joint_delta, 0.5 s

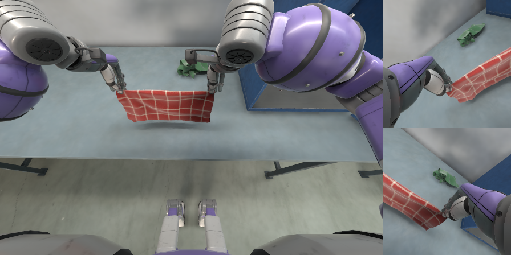R joints 94 37 -70 127 50 -102 79, 443 -65 1015, -9 0 -100, 100 0 -9, 0, tips 15 43 124, 21 52 126, 3 48 126, -12 47 121. L joints 64 59 -33 130 53 -95 50, 445 229 1017, -9 0 -100, -100 0 9, 0, tips 15 -39 124, 22 -51 125, 8 -51 125, -13 -47 122. Torso joints 456. Base. Head 0 62. Camera 140 0 1323, 47 0 -88, 0 -100 0

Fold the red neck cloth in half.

R498496504509515487510500t506542474i497472485m502486491r500500500 L493513508509519495504500t507459475i497525487m497513493r500500500 B500500500 E500500
